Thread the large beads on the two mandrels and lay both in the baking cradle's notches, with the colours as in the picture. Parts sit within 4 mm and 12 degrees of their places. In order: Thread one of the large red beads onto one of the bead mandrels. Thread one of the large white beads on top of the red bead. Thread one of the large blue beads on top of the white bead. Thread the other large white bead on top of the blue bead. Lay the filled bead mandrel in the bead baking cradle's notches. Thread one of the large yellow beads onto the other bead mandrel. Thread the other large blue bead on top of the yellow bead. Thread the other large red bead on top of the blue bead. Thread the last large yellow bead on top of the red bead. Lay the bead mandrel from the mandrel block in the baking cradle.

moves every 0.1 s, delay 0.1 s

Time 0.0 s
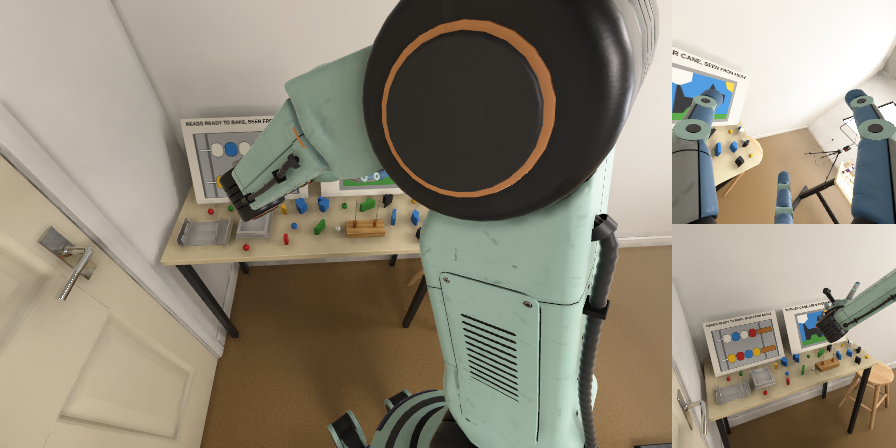C549 R514575371571508570570480431142t500418647i571541647m429541647e520514284

hold
B503502500
B512506500
B525512500
B537518500
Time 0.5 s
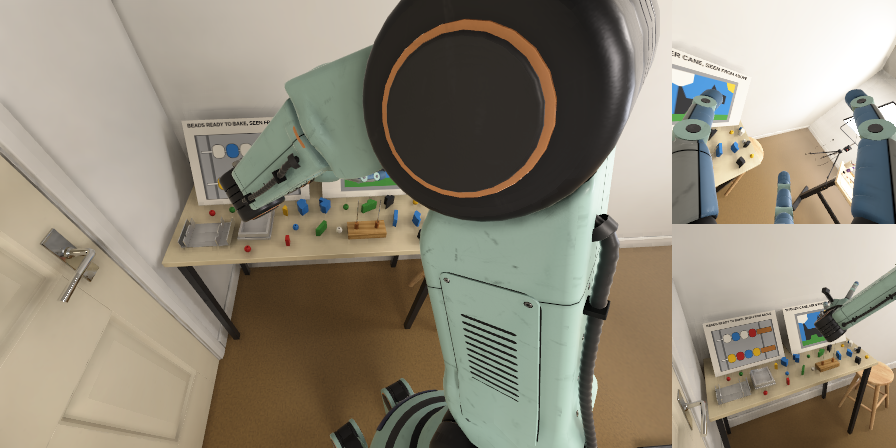C548 R513574372571508570570480431142t500418647i571541647m429541647e519514285

B546523500
B551526500
B554528500
B554528500
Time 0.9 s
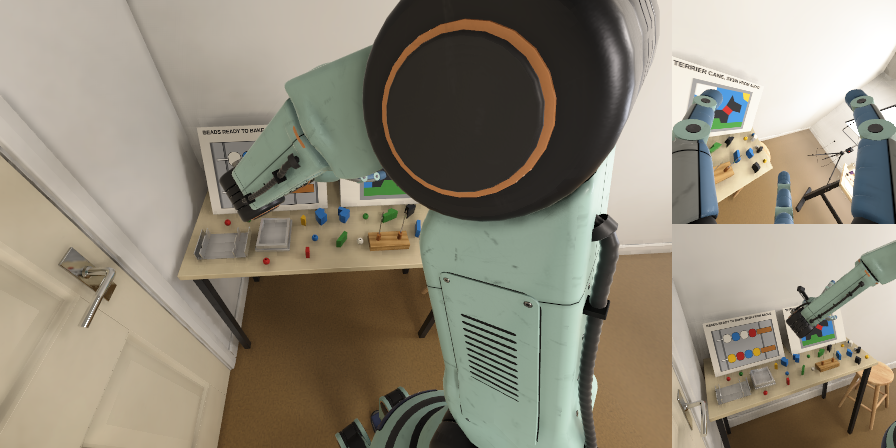C549 R514574371571508570570480431142t500418647i571541647m429541647e520514284

B552526500
B546523500
B537519500
B526513500
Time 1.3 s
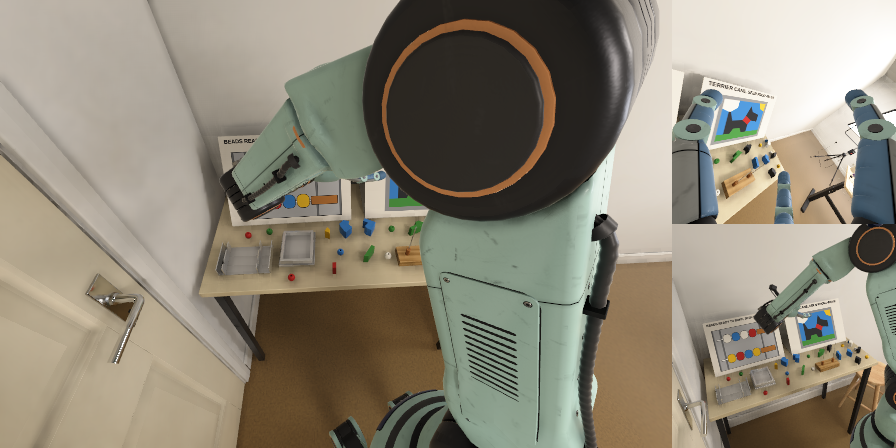C549 R514575371571508570570479431142t500418647i571541647m429541647e520514283

B514507500
hold
hold
hold
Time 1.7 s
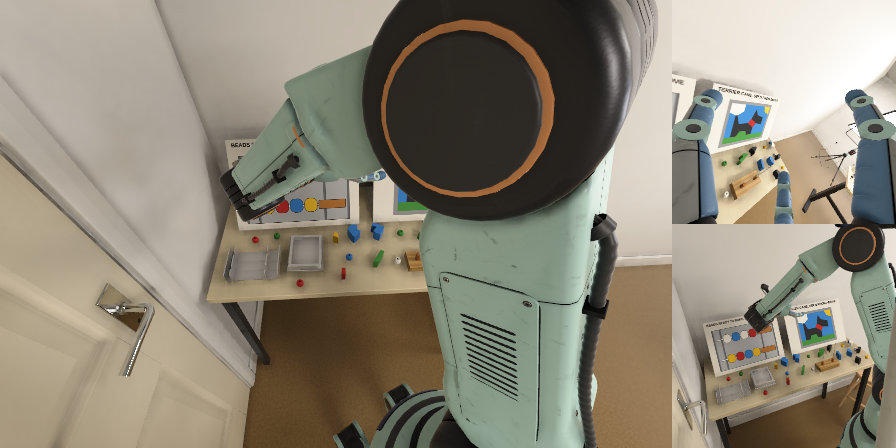C549 R514575371571508570570480431142t500418647i571541647m429541647e520514284

hold
hold
hold
hold
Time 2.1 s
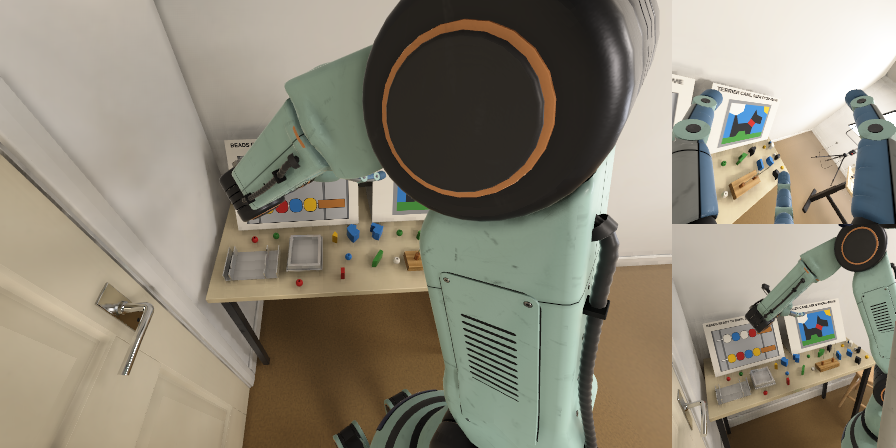C549 R514575371571508570570480431142t500418647i571541647m429541647e520514284

R499502499501501505500t500504500i496498500m504498500
R497504499501503510500t500512500i490494500m510494500
R496505499501504514500i490494500m510494500
R496507498502505518500t500510499i491495499m509495499
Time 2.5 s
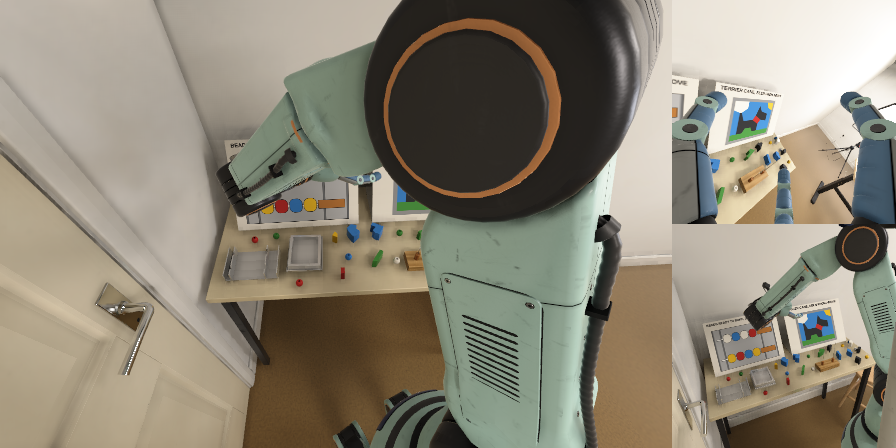C549 R513576371572516568569490429128t500428647i562536647m438536647e520514284

R496509497503508523500t500507500i491495500m509495500
R494511497503510527500t500506500i490495500m510495500
R494512497504512530500t500505500i490494500m510494500
R494514497504515533500t500506500i490494500m510494500
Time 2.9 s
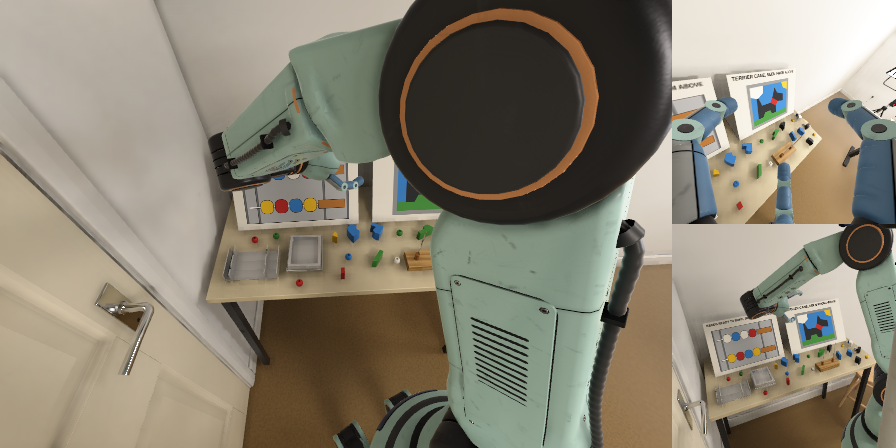C549 R510582369570541559557519420106t500436647i551530647m449530647e522513282

R494515497504518534500t500507500i490494500m510494500
R494514497504519533500t500508500i490494500m510494500
R494515497504521532500t500508500i490494500m510494500
R494516496503522531500t500509500i490494500m510494500
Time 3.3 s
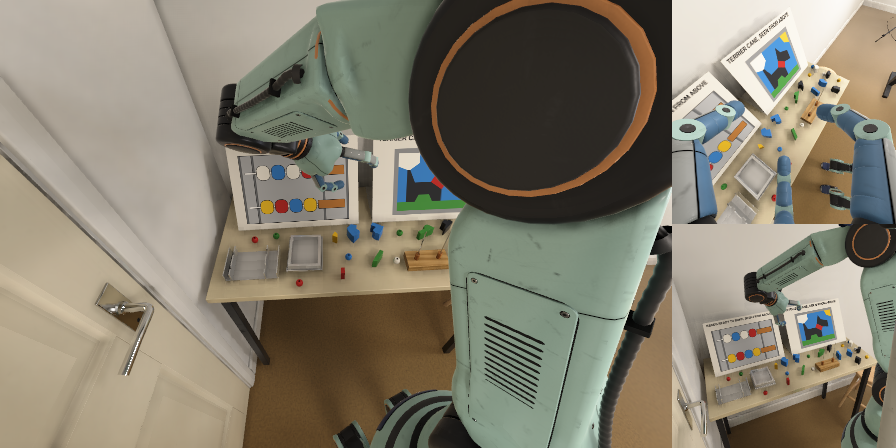C549 R507589368557569544515544411082t500445647i540523647m460523647e526512282

R495516496502524530500t500509500i490494500m510494500
R495515497502526529500t500509500i489494500m511494500
R495516497502527528500t500512500i489494500m511494500
R495518497501528527500t500512500i495497500m505497500
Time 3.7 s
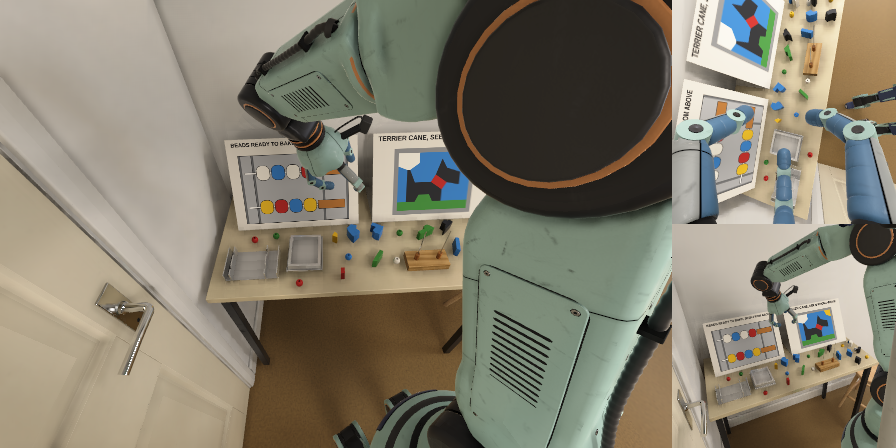C549 R504597365536589529461542418057t500456647i528516647m472516647e529511281

R496518496500529525500t500512500i495497500m505497500
R496517496499530524500t500512500i497498500m503498500
R496517496498530523500t500503499i494497498m506497498
R496518496498531522500t500510496i484491493m516491493
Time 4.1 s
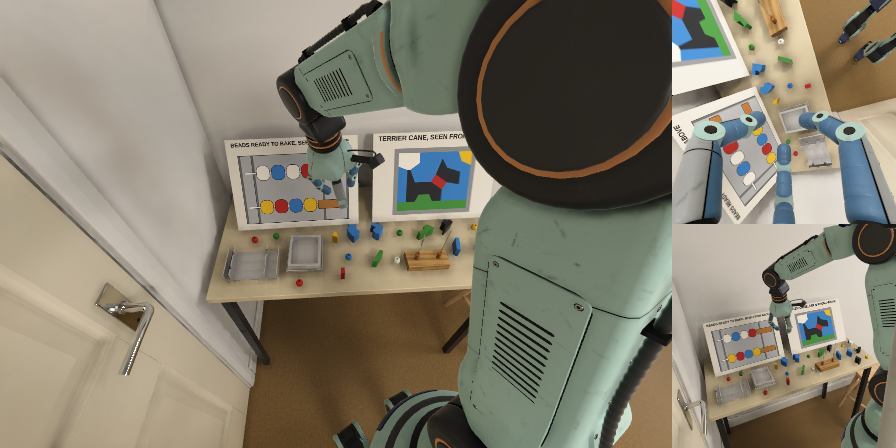C549 R502606363511598517418519447040t500470647i523513647m477513647e532511282

R496518496497532520500t500503499i496498499m503498499
R495518495496533519500t500511497i491494496m509494496
R495518495495533518500t500499502i508505503m492504503
R495518495494533518500t500499502i507504503m493504503
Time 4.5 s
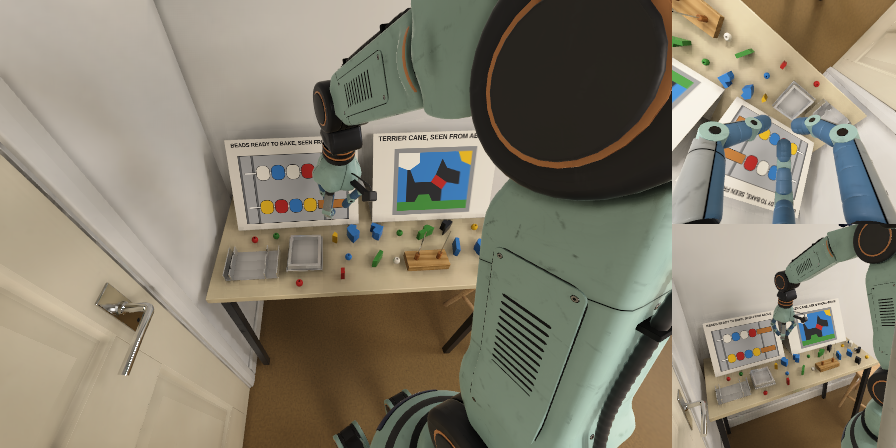C549 R499614361490599512401490494021t500478644i514508643m485508643e533511283

R495519495494534517500
R495519495493534515500
R495519494492534515500
R495519494492534514500
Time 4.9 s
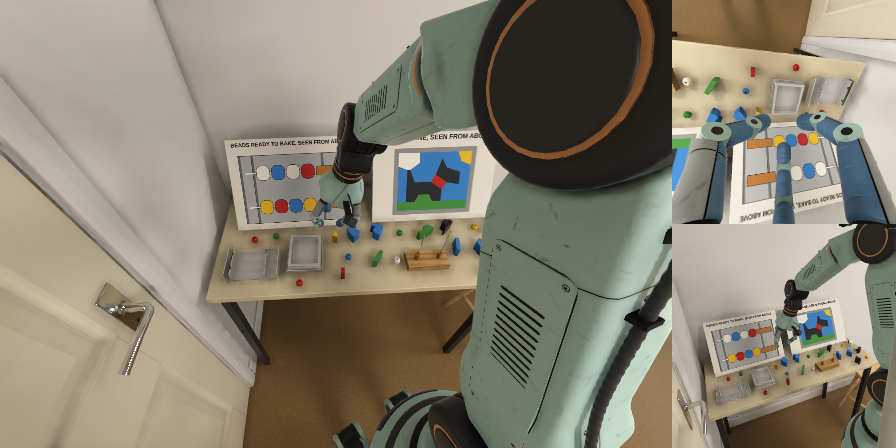C549 R496622359472595512416470545036t500474647i522513647m478513647e534511285

R495520494491535513500
R494520494490535512500
R493519494490535511500
R492520493490535510500
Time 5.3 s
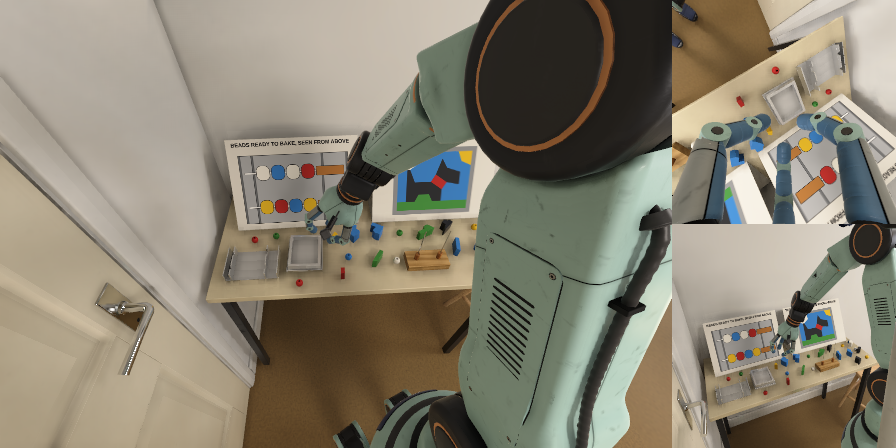C549 R492630357462591516458468585036t500474647i522513647m477513647e533512287

R492521493489535510500
R492520493489535509500
R492520493489536508500
R491521493489535507500
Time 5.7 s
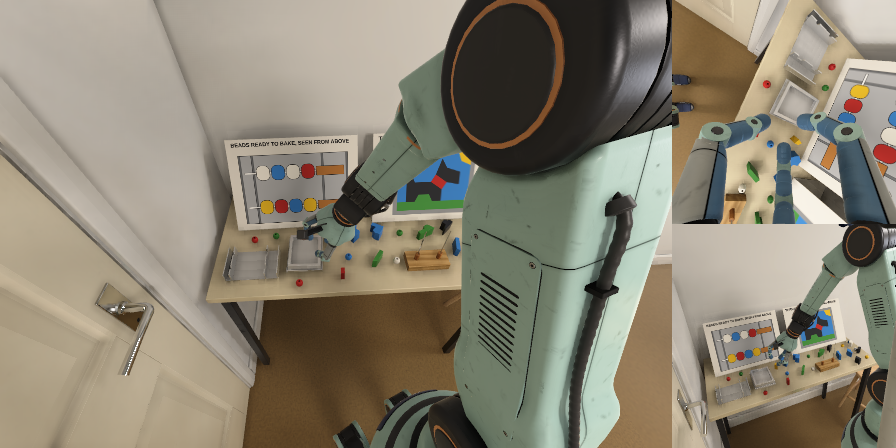C549 R489640354461589522514482597036t500474647i522513647m477513647e531514291

R491521493489535506500
R490521493489537505500
R490521492490536504500
R489522493490536503500
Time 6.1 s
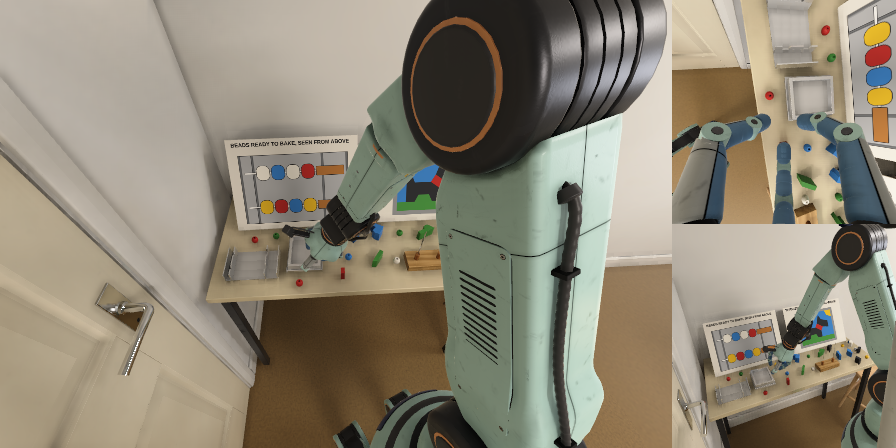C549 R485649351467591527564500577036t500474647i522513647m477513647e525517295

R489522493490536503500
R489521494490537503500
R489520494491536502500
R490519494493533501500
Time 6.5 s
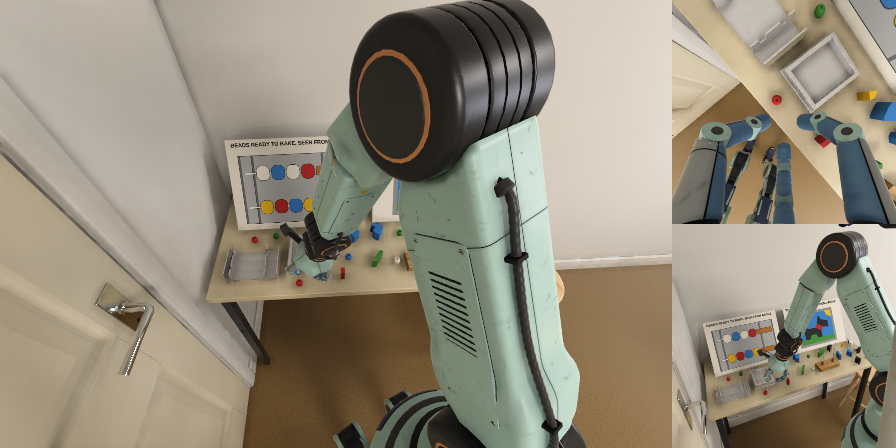C549 R480659348479594528594512531036t500474647i522513647m477513647e516522300

R491517495494529500500
R493514496495525500500
R494511497496520500500
R495509498497516500500
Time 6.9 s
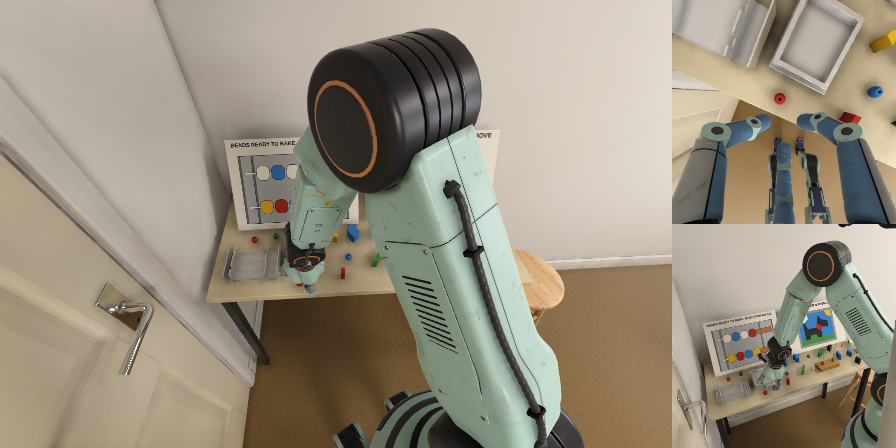C549 R477666346490596526599513491036t500474647i522513647m477513647e509527302

R496507498498512500500
R497505499499508500500
R499505500
R500506500
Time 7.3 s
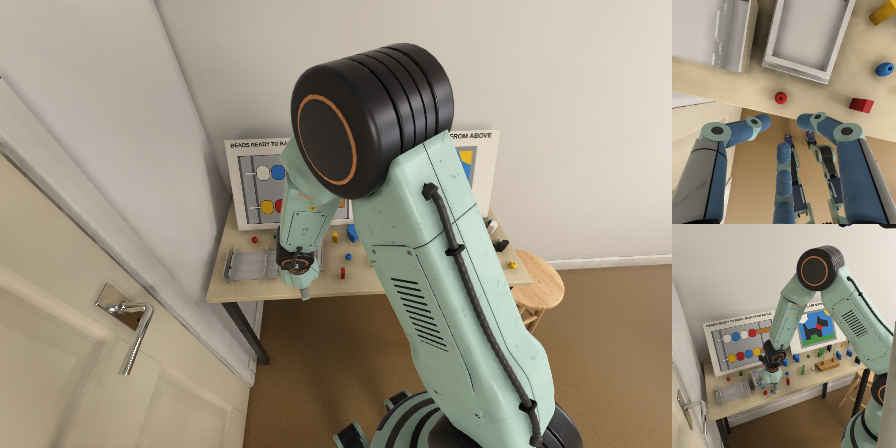C549 R476668346493597525597513478036t500474647i522513647m477513647e507530303

R500505500
R500503500
hold
hold
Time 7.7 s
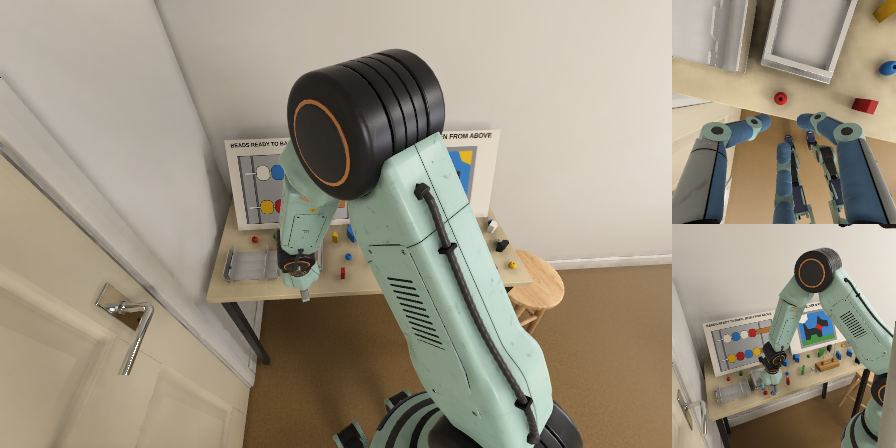C549 R476670346493597525597513478036t500474647i522513647m477513647e506530304

hold
R497504506
R494508512
R493512515
R493514514
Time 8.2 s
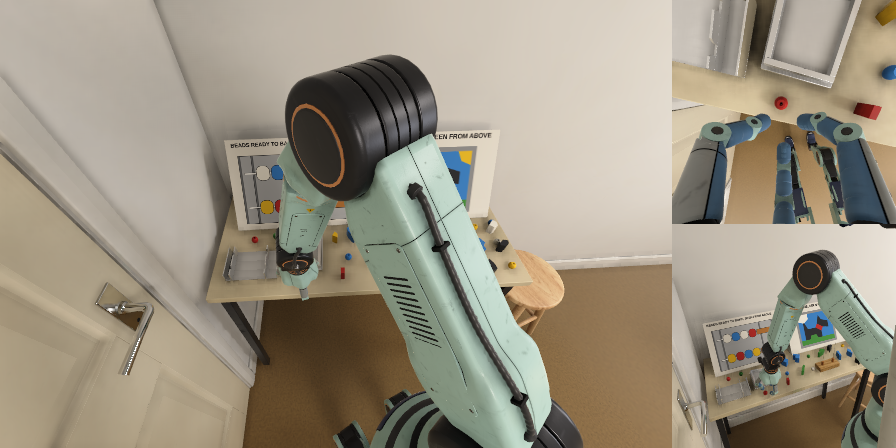C549 R474672349493597525597512478036t500474647i522513647m477513647e504534307

R494514511
R497512507
R499509504
R499507502
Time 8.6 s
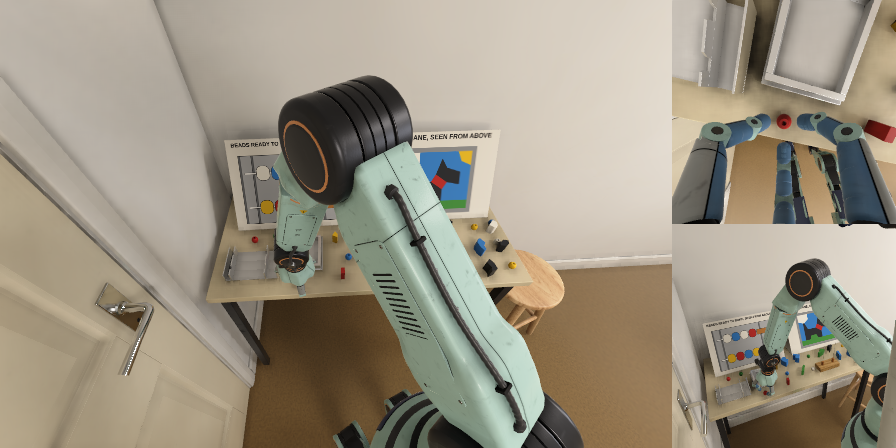C549 R473678353493597525597512479036t500474647i522513647m477513647e502539311

R500505500
R500503500
hold
R500501500
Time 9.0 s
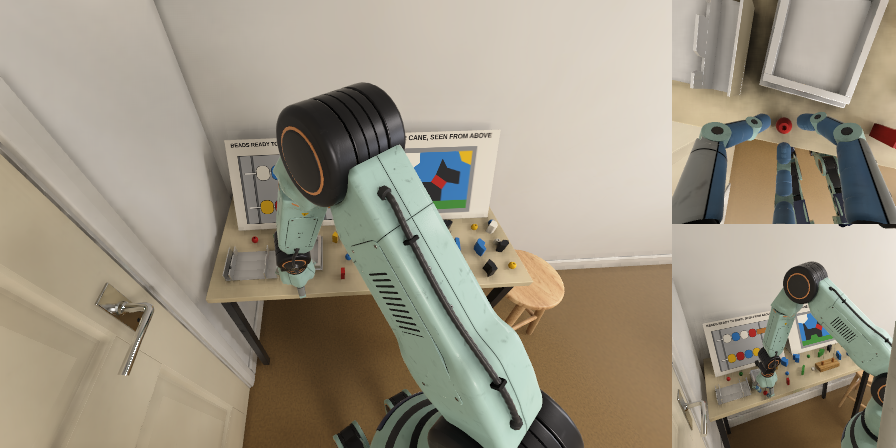C549 R472680353493597525597513479036t500474647i522513647m477513647e501540312

hold
R500500500
hold
hold
R500505500t500505500i495497500m505498500
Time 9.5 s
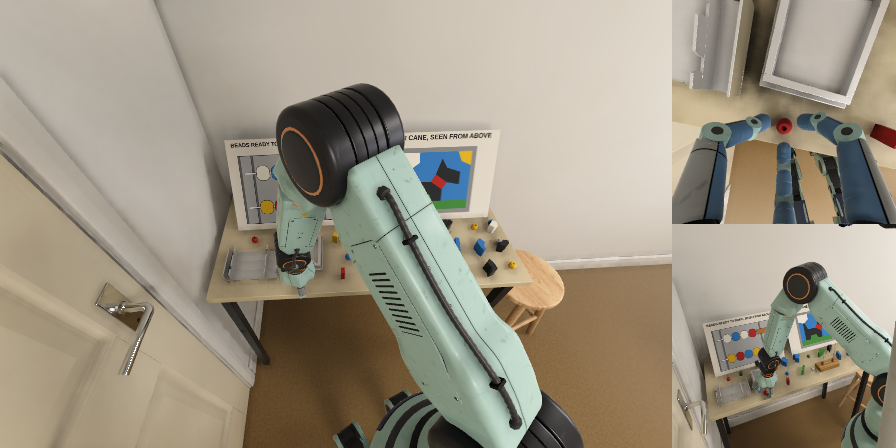C549 R472680353493597525597513479036t500474647i522513647m477513647e501540312

R500510500
R500508501t500505500m505497500
Rt500505500i495497500m505497500
Rt500505500i495497500m505497500
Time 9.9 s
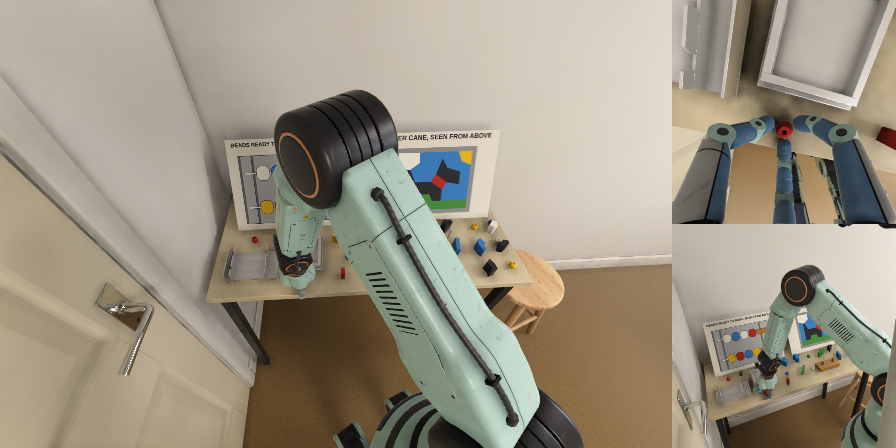C549 R473683353493597525597512479024t500480647i517510647m483510647e500543313

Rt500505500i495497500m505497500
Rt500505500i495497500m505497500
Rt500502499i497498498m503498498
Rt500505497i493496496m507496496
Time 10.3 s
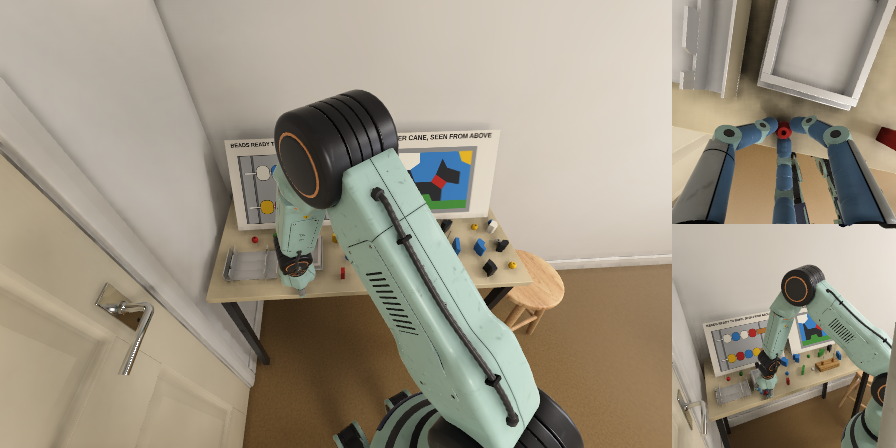C549 R472683353493597525597513479017t500483647i514508648m486509648e500542313

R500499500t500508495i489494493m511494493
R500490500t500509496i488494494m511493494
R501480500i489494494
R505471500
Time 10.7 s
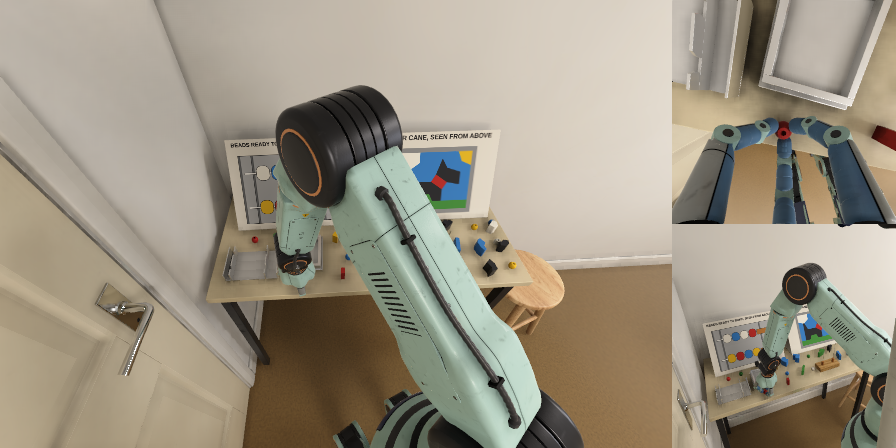C549 R473679354493597525597513479009t500487645i510506645m489506645e502539311

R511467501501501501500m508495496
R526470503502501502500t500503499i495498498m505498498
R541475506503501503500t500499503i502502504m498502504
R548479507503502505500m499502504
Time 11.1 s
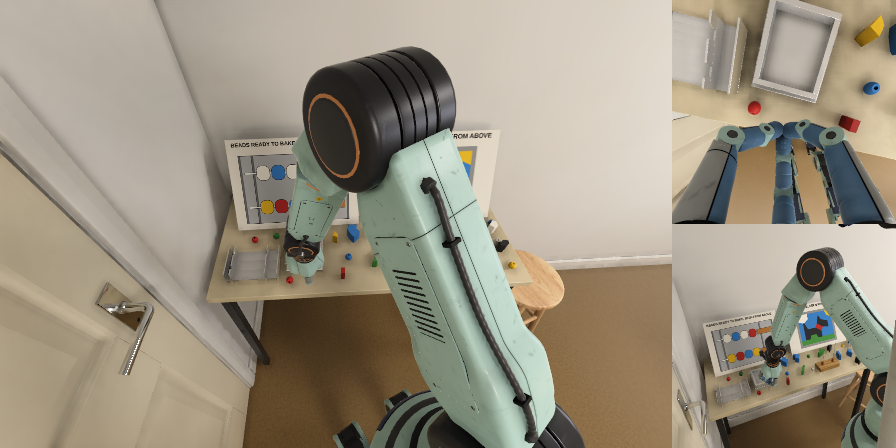C549 R484665355490595528596516478000t500490644i506503644m493503644e513528306

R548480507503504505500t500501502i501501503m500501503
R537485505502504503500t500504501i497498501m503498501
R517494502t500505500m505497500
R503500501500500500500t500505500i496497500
